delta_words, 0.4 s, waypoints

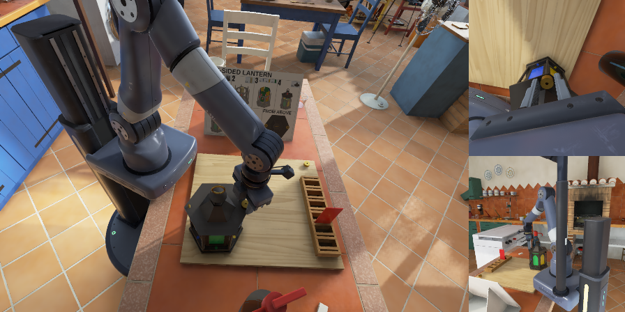R 79 559 313, -3 100 1, 48 2 -88, 31. Base. Camera 748, 6 75 66, 100 -8 0

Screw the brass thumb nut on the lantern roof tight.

R near 1 tipaway 1 ccw 50 B500500500
